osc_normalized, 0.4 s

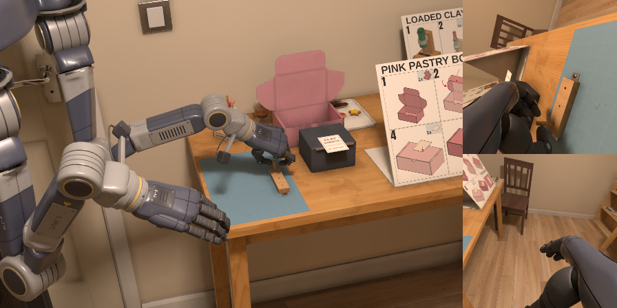R 410 -220 203, 12 43 -89, 99 -12 8, 96, tips 15 -12 123, 21 106 124, 4 106 125, -13 107 122, -28 104 102. L 549 240 36, 12 46 -88, -98 17 -5, 7, tips 17 -31 106, 18 -63 108, 6 -43 74, -10 -41 66, -21 -39 60. Base. Camera 586 -1042 828, -10 86 -51, 99 7 -7

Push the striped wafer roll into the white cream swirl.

[0.000, 0.000, 0.000, 0.000, 0.000, 0.000, -1.00, 0.000, 0.000, 0.000, 0.000, 0.000, 0.000, 0.000, 0.000, 0.000, 0.000, 0.000, 0.000, 0.000, 0.000, 0.000, 0.000, 0.001, -0.005, 0.000, 0.000, 0.000, 1.00, 0.000, -0.032, 0.000, 0.000, 0.042, 0.001, 0.000, 0.000, 0.000, 0.000, 0.000, 0.000, 0.000, 0.000, 0.000, 0.000, 0.000, 0.000]
